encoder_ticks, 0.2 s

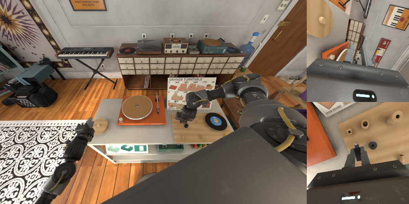R joints 67 57 -107 115 -58 -45 -7, 414 -399 102, 28 -16 -95, -52 -85 0, 17. L joints 12 32 -42 106 15 -29 -59, 599 199 206, 93 -27 -25, 24 -7 97, 22. Torso joints 897. Base. Head -24 49. Camera 121 -32 790, 60 -27 -75, -41 -91 0
2811,2702,830,3359,1389,1540,1965,17,2185,2414,1568,3253,2221,1721,1377,22,897,0,0,2048,1775,2604

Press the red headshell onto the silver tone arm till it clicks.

2842,2601,846,3352,1282,1557,2073,0,2185,2414,1568,3253,2221,1721,1378,22,897,0,0,2048,1775,2604
